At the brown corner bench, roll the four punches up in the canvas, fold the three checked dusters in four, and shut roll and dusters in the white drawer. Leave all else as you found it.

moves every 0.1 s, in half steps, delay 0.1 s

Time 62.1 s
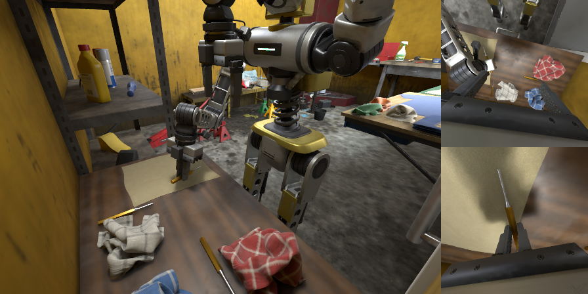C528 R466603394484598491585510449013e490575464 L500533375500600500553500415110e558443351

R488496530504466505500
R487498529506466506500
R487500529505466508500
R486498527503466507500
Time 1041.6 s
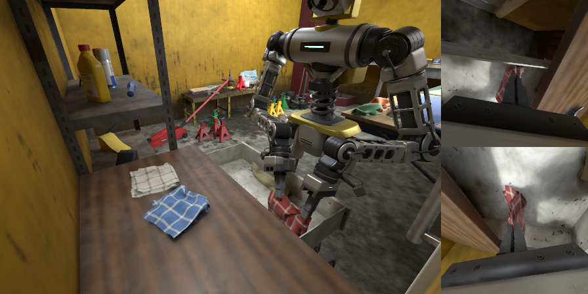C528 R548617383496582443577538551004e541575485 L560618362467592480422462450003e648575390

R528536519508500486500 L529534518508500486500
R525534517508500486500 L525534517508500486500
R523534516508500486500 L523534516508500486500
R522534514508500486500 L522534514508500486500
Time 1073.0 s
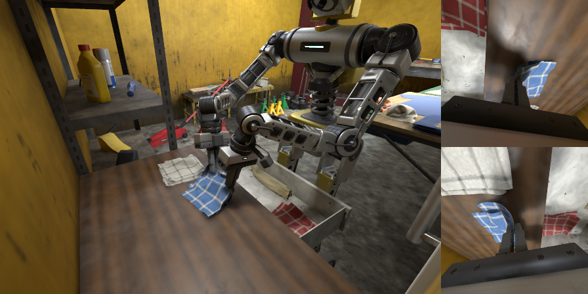C528 R494599396506593463583516553003e514557484 L506600379477597506417483446004e586568388

hold
hold
R497490498498500503500 L497490498498502503500
R491480495495500509500 L493480496496502507500
R488468493493500512500 L490468494493500512500
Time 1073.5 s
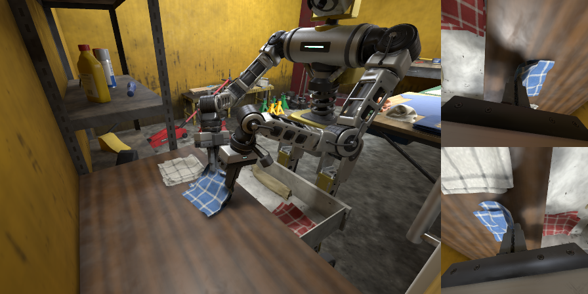C528 R494597396504592462583518553003e514556485 L505598379475597505417482447004e586568388

R488460493489500514500 L488460493489500514500
R488456493488500516500 L488456493489500514500
R490456494490500517500 L490456494491500515500
R491452495491500515500 L491454495490500517500
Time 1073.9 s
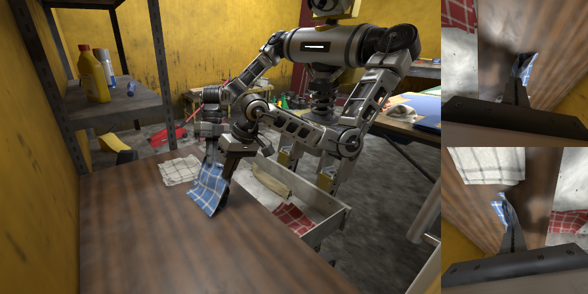C528 R491589394494589455580531551003e512556487 L503590377465594498420469449004e587567387

R495452497489502514500 L493452496490502517500
R496448500489502514500 L494446499491502515500
R497444501491502515500 L494444499492504514500
R496448500491504515500 L494448499492504514500
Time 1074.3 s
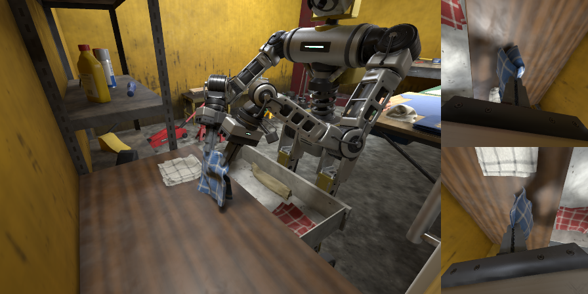C528 R490576394482583447576546547003e510555490 L501577377453588491424455453004e588567385

R498458499492504514500 L496458500491502515500e501502503
R502474504493502512500 L499476502493502512500
R506490509495500509500 L505490508495502509500
R518500516496500507500 L518496516494502506500
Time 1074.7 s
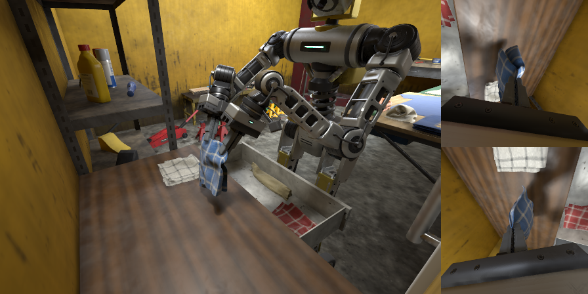C528 R490570395474578443572555543003e510555492 L501571377445583488428446457004e589568386

R533500523497500505500 L530500523497500505500
R544500532497502505500 L542500531498500503500
R548500536498502503500 L549500535498500503500
R553500537498500503500 L554500538497500505500
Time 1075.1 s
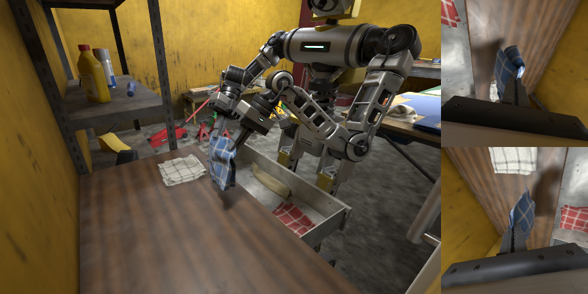C528 R498570400471576442571558541003e511558497 L508570382443581486429443458004e594571387

R554500538498500503500 L553500540
R551500536498500503500 L551498536498500503500
R544500532498500503500 L544500532498502503500e536516517
R533500523498500503500 L533500523498502503500
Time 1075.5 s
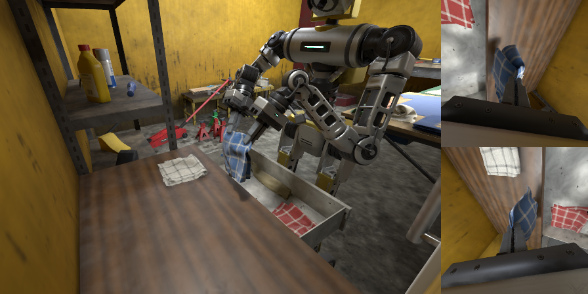C528 R509569408469574440569561540003e514561503 L520570391440578484431440460004e603576390

R523504516 L523504516498500503500
R515518509 L515520509500500500500
R510536506503500499500 L510536506502500497500
R507554504502500497500 L506552506503500495500
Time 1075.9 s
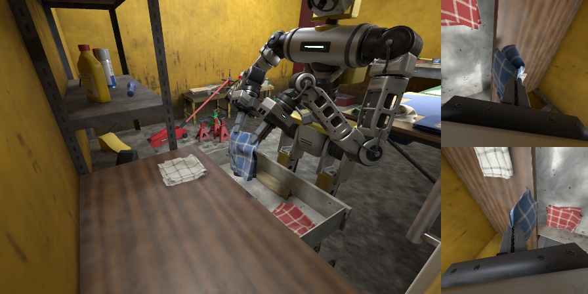C528 R514572411468573440568562539003e516564507 L524573394439578484432439460004e610578392

R505564503503500495500 L504562505502500497500
R502562504503500495500 L503562502502500497500
R502554501503500495500 L503554499503500495500
R498548499503500495500 L498550499503500495500
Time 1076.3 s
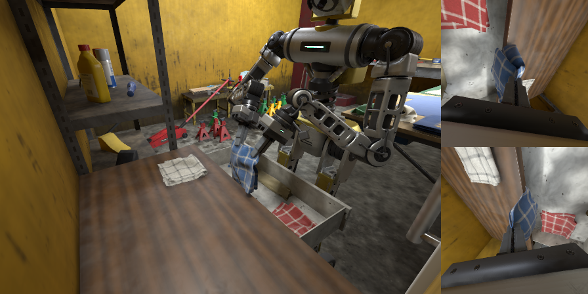C528 R515585412471576442571558541003e520566511 L525586395442580486430442459004e617580393

R497546498503500495500 L497548498503500495500
R493546496503500495500 L495544497503500495500
R491542495502500497500 L494540494503500495500
R493532496502500497500 L493532493e500502507
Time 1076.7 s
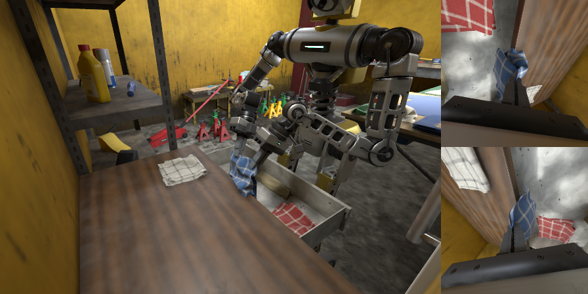C528 R513595411474578444573554542003e522568512 L524596394445583488427446457004e620580394

R495522497 L493522496501500498500
R497512498501500498500 L497510498
hold
L500500500
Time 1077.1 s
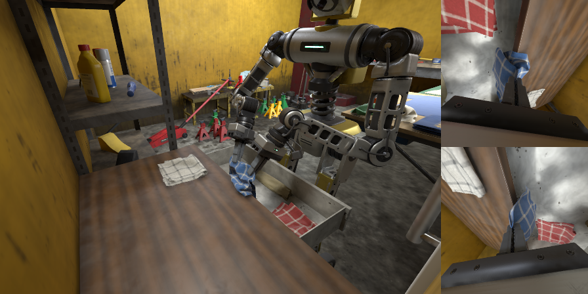C528 R512600411475580445574553543003e523568512 L523600393447584489427447457004e620580395

R500498500
hold
hold
hold
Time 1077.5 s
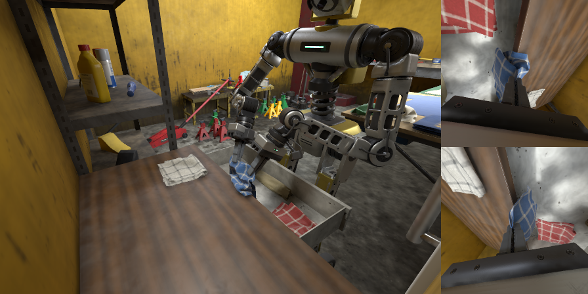C528 R512599411475580445574553543003e522568512 L523600393447584488427447457004e620580395

R500498500
hold
hold
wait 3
R500492500 L502492501
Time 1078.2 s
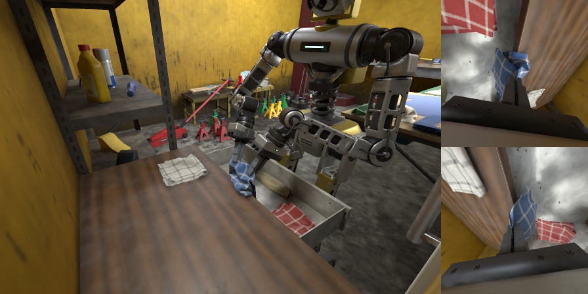C528 R512599411475579445574553543003e522568512 L523600393447584488427447457004e620580395

R502482501 L502480501
R505470503 L505470503501500498500
R509464505501500498500 L507464504
R510464506 L510464506501500498500
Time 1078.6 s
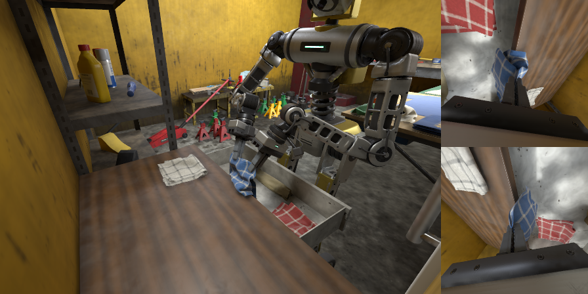C528 R513594411475579445574553543003e521567511 L524595394447584489426448457004e618580394

R512466507501500498500 L511464509
R514466508 L513466510
R515468509501500498500 L515468509501500498500
R517470510 L517470510
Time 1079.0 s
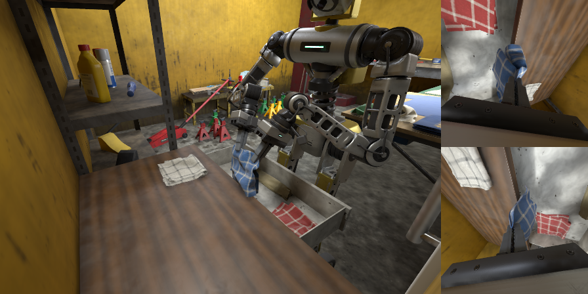C528 R516587413476580445574551543003e520566511 L527588396448585489426449457004e616580394

R519472511502500497500 L518472513502500497500
R522474514 L521474515
R524476515502500497500 L524476515500500496500
R521482515502500497500 L522482514500500496500
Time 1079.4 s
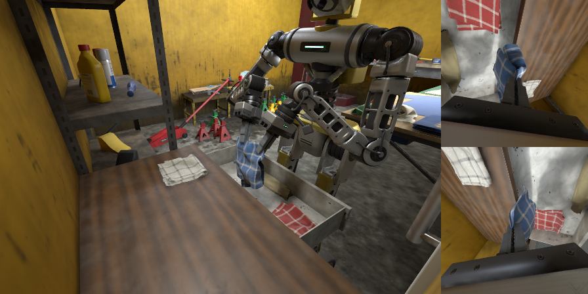C528 R521581416478581446575549543003e519566510 L531582398450586490425451456004e614580394

R514488511 L515488509
R509494505 L507494504501500498500
hold
L500500500
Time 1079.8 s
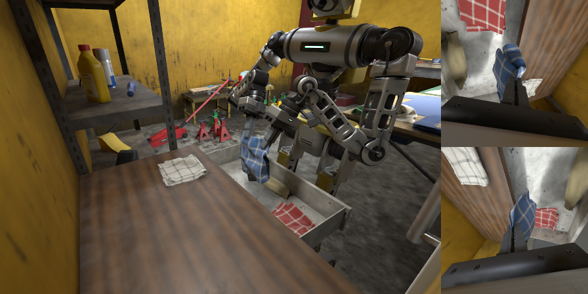C528 R523578418479582447576548544003e519566509 L534579400451587491424452456004e614580395

hold
hold
hold
hold
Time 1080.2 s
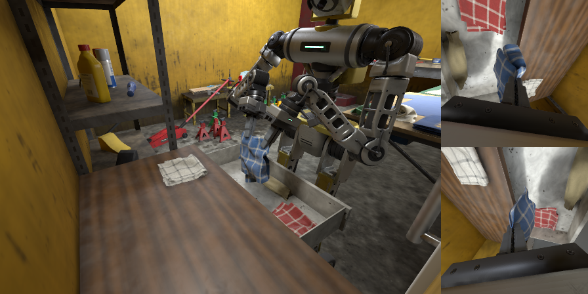C528 R523578418479582447576548544003e519566509 L534579400451587491424453456004e614580395

hold
hold
hold
hold
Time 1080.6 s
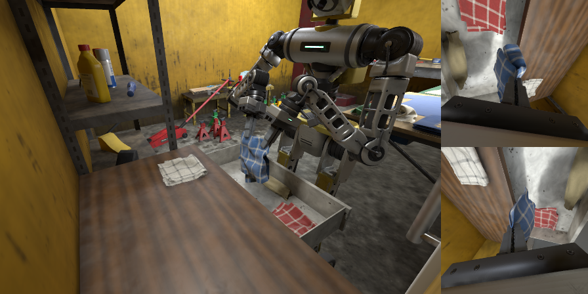C528 R523578418479582447576548544003e519566509 L534579400451587491424453456004e614580395

hold
hold
hold
R500512500 L500510500501500503500
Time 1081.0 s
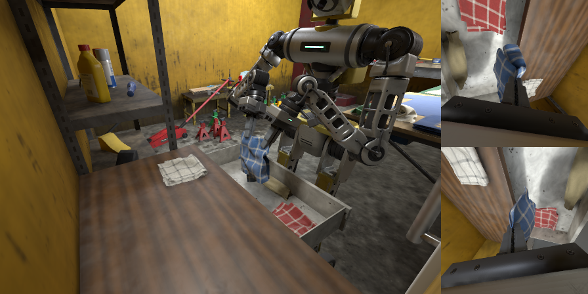C528 R523578418479582447576548544003e519566509 L534579400451587491424453456004e614580395

R500522500499500502500 L503522499
R503534499498500503500 L504532498498500503500e538504507
R504540498497500505500 L504540498497500505500
R502542497497500505500 L503542499497500505500
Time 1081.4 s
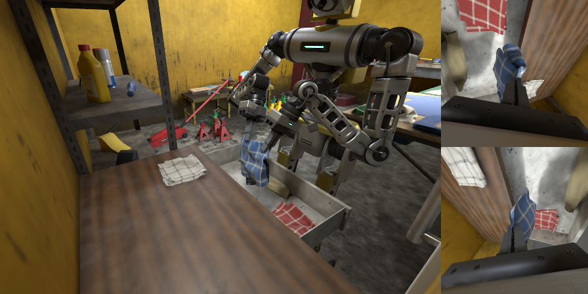C528 R524583418478581446575549544003e521567512 L534583400450586490425451456004e618580395

R502540497498500503500 L502540497497500505500
R502536497498500503500 L500536496497500505500
R500534496497500505500 L500534496497500505500
R495534492496500507500 L495534492496500507500
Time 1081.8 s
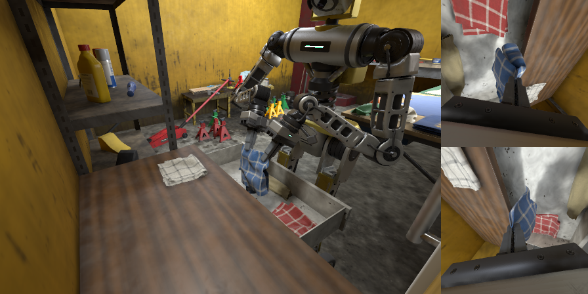C528 R524592417475580445574552543003e524569515 L535592399447584488427447457004e627580396

R488532488496500507500 L490532489496500507500
R485526486497500505500 L486524484497500505500
R483518485497500505500 L483518482497500505500
R482512484 L482512484
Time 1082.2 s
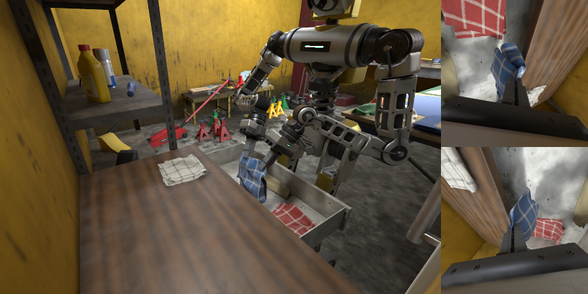C528 R522598414472577443571557541003e526570516 L533599397443581486429443458004e631580395

R482506484499500502500 L482506484498500503500
R482502484 L479502485
R481502486499500502500 L481502486
R481502489 L483502490501500503500
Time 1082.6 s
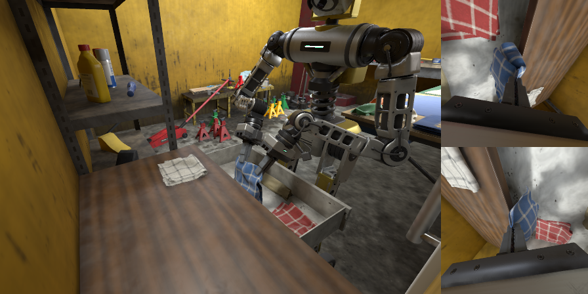C528 R518600411471576442570558541003e525570514 L529601393441580485430441459004e629580393

R486500492499500502500 L486500492
R493500496
L498500499
hold
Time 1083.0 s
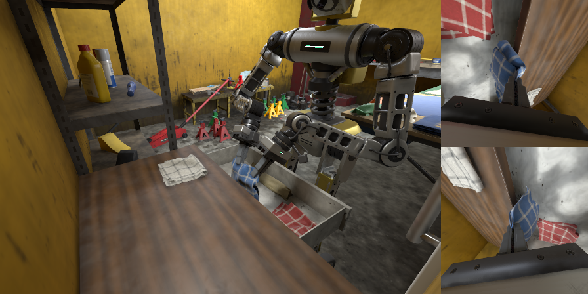C528 R515601409470575442570559540003e524569512 L526601392440579485431440459004e627579392

hold
hold
hold
hold
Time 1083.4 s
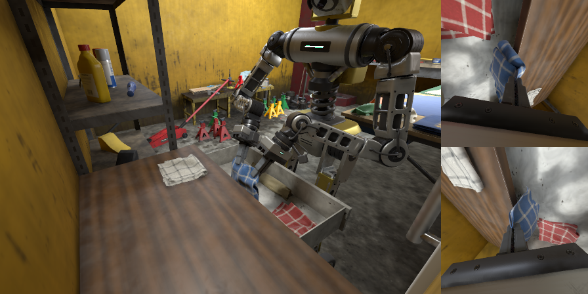C528 R515601409470575441570559540003e524569512 L526601392440579485431440459004e627579392

hold
hold
R502508501501500498500 L502510501500500496500
R504520505503500495500 L505520503502500492500
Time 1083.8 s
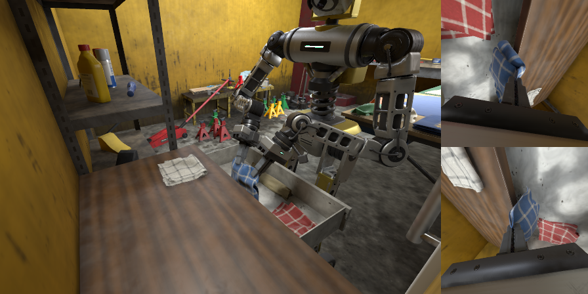C528 R515601409470575442570559540003e524569512 L526601392440579485431440459004e627579392

R508530510506500490500 L508530510505500491500e500504512
R514536516507500488500 L514536516507500488500
R520536521507498488500 L522536521507500485500
R527532526508498486500 L527532526507502485500
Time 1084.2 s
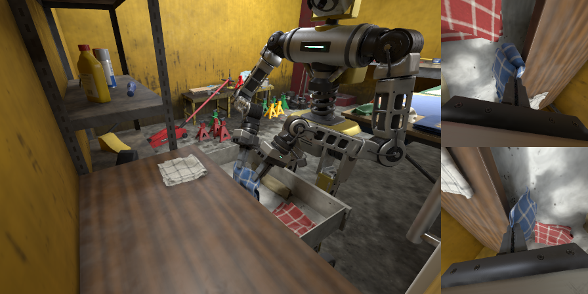C528 R517607411475579445573553542003e525570513 L528607393446584488427447457004e627580394

R529530529508500486500 L529532529508502486500
R531530530508500486500 L531530530508500486500
R529532529509500485500 L530532528509500485500
R527532526510500483500 L527534526510500483500
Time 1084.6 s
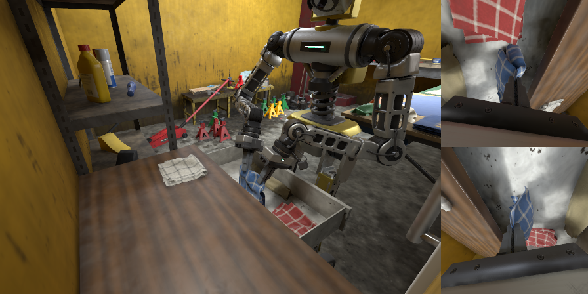C528 R524614418485585450579541546003e527570518 L535615400457590494421459454004e629581397

R526534523510500483500 L526534523510500483500
R524534522509500485500 L524534522509500485500
R522534521509500485500 L524534519509500485500
R520534517509500485500 L523534516509500485500
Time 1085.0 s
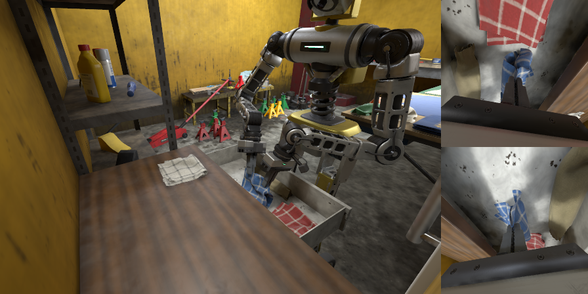C528 R529621422494590456582529548003e528571519 L540622405467594500417471452004e629581398

R519534514509500485500 L519532514508500486500
R520532513508500486500 L518532513508500486500
R518532513507500488500 L516532512508500486500
R514530511507500488500 L515530509507500488500
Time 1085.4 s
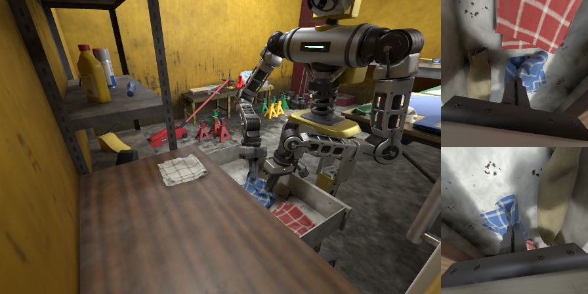C528 R534629426505593463585515550003e529572519 L545630409478597507415485450004e628581400

R512528507507500488500 L512526507507500488500e494502510
R509526505506500490500 L509524505506500490500
R506522506505500491500 L507524504505500491500
R505520503504500493500 L505522503504500493500
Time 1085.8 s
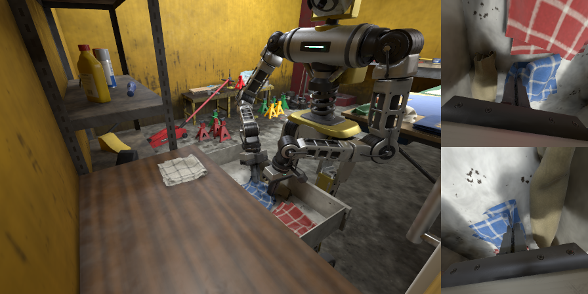C528 R536635428512594467586507551003e530572517 L547635410486598512414494450004e627581401

R503516502503500495500 L503516502503500495500
R502510501503500495500 L504512500501500494500
hold
L502504501501500498500
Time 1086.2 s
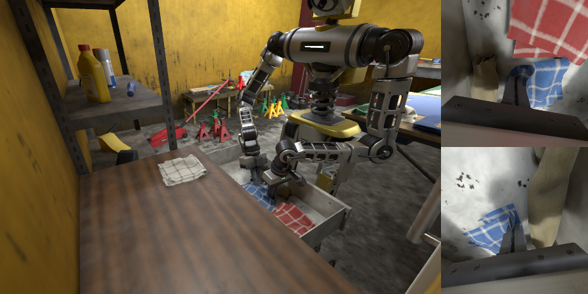C528 R537638428517594469586501551003e530573516 L547639410490598514414498450004e625581401

hold
hold
R498492499498500503500 L500494500498500503500
R495480497496500507500 L497484498496500507500
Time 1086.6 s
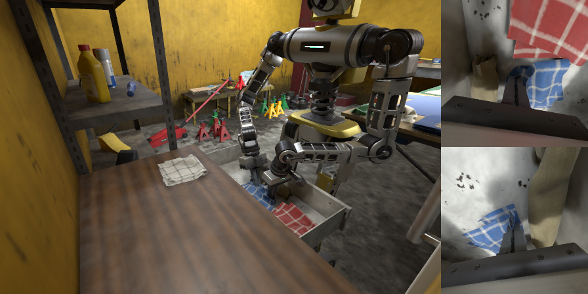C528 R537637428516594469586502551003e530572516 L547638411489598514414498450004e626581401

R491468495494500513500 L493472496494500510500
R488460493493500515500 L488460493492498514500
R486458492492500514500 L486456492492498514500
R483458490492500514500 L485458491493500512500
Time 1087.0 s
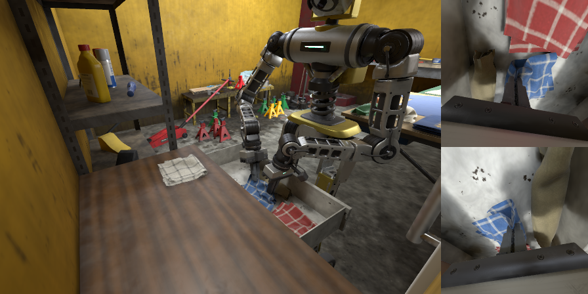C528 R535631427508593465586512550003e529572518 L545632409481598509415488449004e628581401

R483458490493500512500 L484458488493500512500
R482460487493500512500 L482458487493500512500
R482462487493500512500 L481458489493500512500
R481460489493500512500 L481456489493500512500
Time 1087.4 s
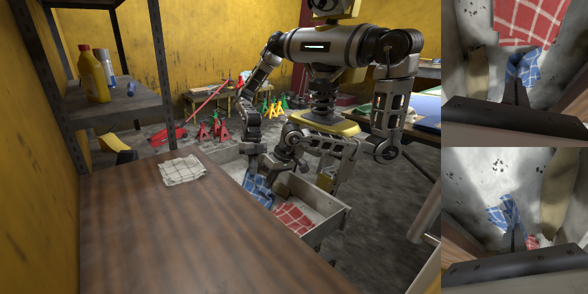C528 R531622424499591459584523549003e528571519 L542622407472596504416478450004e628581399

R481460489493500512500 L481456489493500512500
R483460490494500510500 L483458490494500510500
R485460491495500509500 L485458491495500509500e490500501
R487460490496500507500 L486456492496500507500
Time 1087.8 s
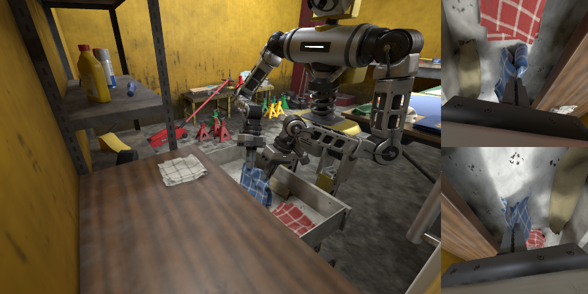C528 R527613422492589455582532548003e526569519 L538613404464593499418469452004e627581398

R489460491497500505500 L486456492497500505500
R488460493497500505500 L487456490497500505500
R488458493497500505500 L488456493497500505500
R488460493497500505500 L490456494497500505500
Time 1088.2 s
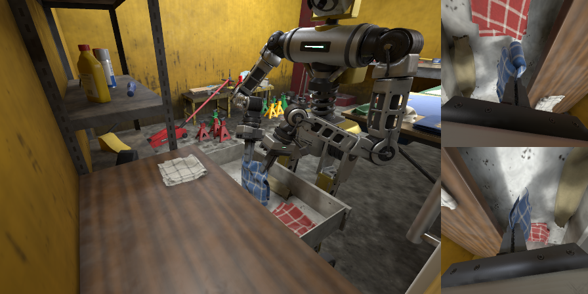C528 R524602420487587452580537547003e523567517 L535602403460592497420463453004e622581396

R491460492497500505500 L490454494497500505500
R493460493497500505500 L490456494497500505500
R493468496498500503500 L493464496497500505500
R495478497498500503500 L495476497
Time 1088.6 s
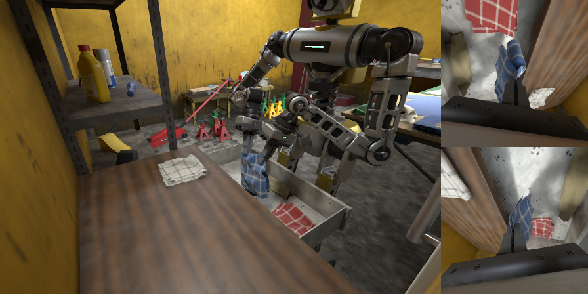C528 R522595419485586451579541546003e521566515 L533593401457590495421460453004e619580395

R497488498 L497488498499500502500
R498496499
hold
hold
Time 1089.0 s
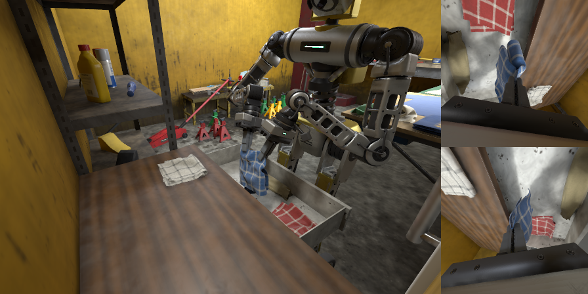C528 R522593418484585450578542546003e520566515 L533591401456590494422459454004e617580395

hold
hold
hold
hold
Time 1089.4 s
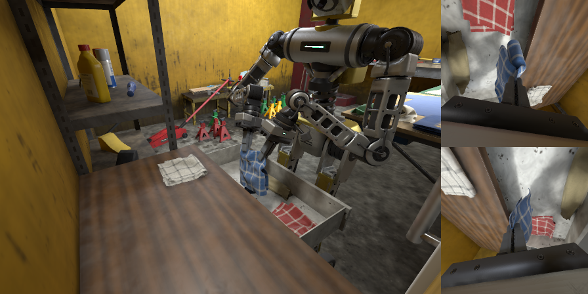C528 R522593418484585450578542546003e520566515 L533591401456590494422459454004e617580395

hold
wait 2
R493498496 L493496496
R485496491501500498500 L485494491
R474494484 L474494484501500498500
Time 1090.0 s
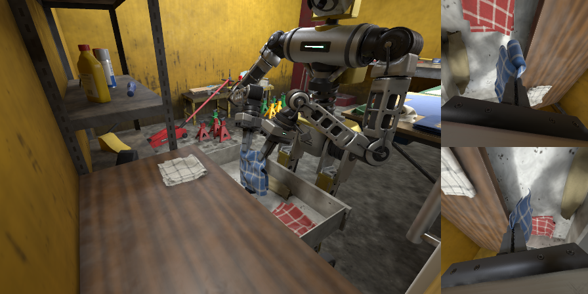C528 R521592418484585450578542546003e520566514 L532591401456590494422459454004e617580394

R468494480501500498500 L470496480
R467494477 L467496477e469494497
R466496479501500498500 L467496477500500500500
R468498480 L468498480501500498500
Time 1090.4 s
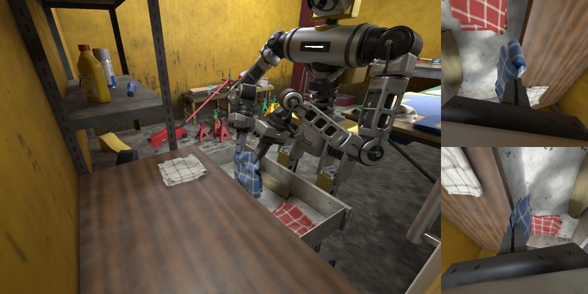C528 R515591414485586451579540546003e517564510 L526590397457590495421460453004e610579393

R469498478501500498500 L469498478
R468500480501500498500 L469498478501498498500
R466500479502498497500 L468500480502498497500
R468502480503498495500 L468504480503500495500
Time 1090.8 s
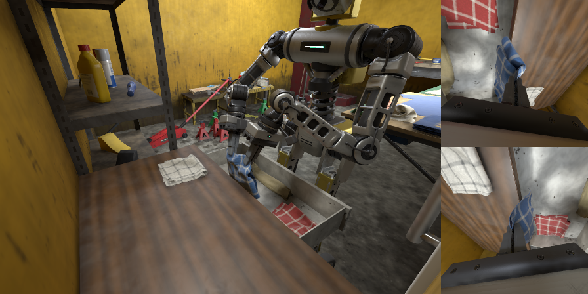C528 R508591409487587452580538547003e515562506 L519590392459591495421461453004e604576391

R468506480503500495500 L470508480503500495500
R468510480504500493500 L470512480504498493500
R470512480504498493500 L470516480504498493500
R469514481504498493500 L471518482504498493500
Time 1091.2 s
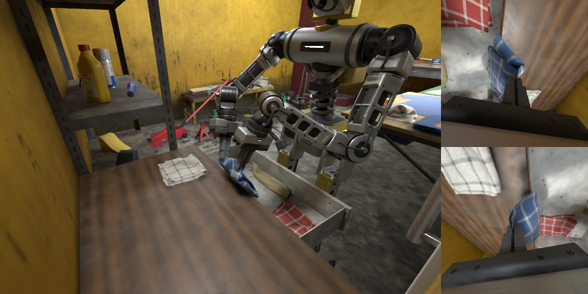C528 R500593404492589454581532549003e512559499 L511592387464593498419468451004e595572389

R471516482505500491500 L471520482504498493500
R471516482505500491500 L474520482504498493500
R475518483504500493500 L475520483505500491500
R476520485504500493500 L476524485505500491500
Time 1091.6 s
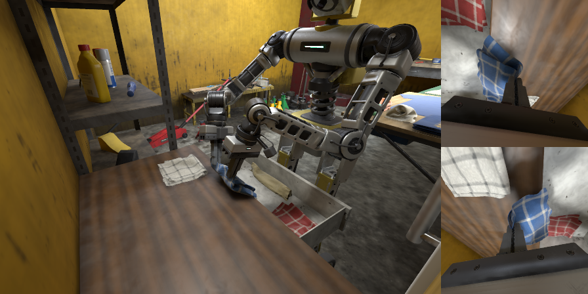C528 R494596401498590458582526551003e511557494 L506596384469595500418473449004e590570388

R478522486505500491500 L476526485504500493500
R481520489504500493500 L482522487503500495500
R488516493503500495500 L489514491505500496500
R495508497 L495508497
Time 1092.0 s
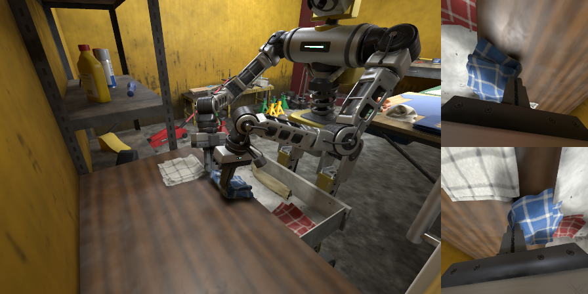C528 R489601398503592461584519552003e511554487 L501601380475597504417480448004e584565387

hold
R500500500
hold
R500500500500500500510
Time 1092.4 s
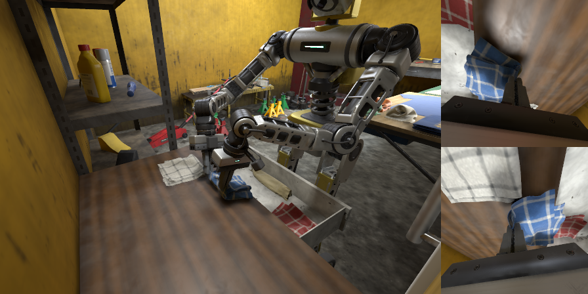C528 R489601397504592461584518551003e511554486 L500602380475597505417481448004e583565387

R500500500500500500507
R500500500500500500505
hold
hold
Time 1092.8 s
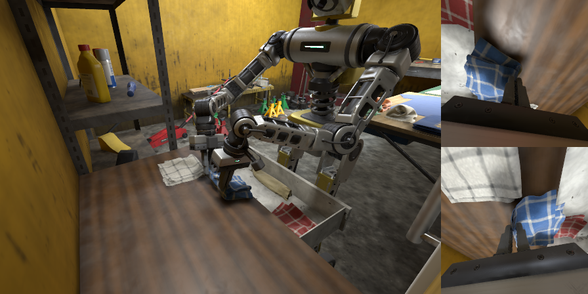C528 R489601397504592461584518551018e511554486 L500602380475597505417481448004e583565387

hold
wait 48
R499482502
R497464505500500500503
R499452509
